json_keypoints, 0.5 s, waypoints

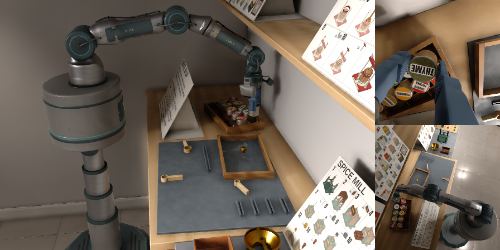R 771 -39 112, 0 0 -100, -55 -84 0, 50. Base. Camera 321 -1683 847, 8 90 -43, 99 -10 -4
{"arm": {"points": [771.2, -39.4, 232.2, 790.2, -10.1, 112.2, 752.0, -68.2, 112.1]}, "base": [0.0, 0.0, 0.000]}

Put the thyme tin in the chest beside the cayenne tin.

{"arm": {"points": [770.4, -40.4, 217.0, 786.8, -15.0, 97.1, 753.7, -65.3, 97.0]}, "base": [0.0, 0.2, 0.000]}
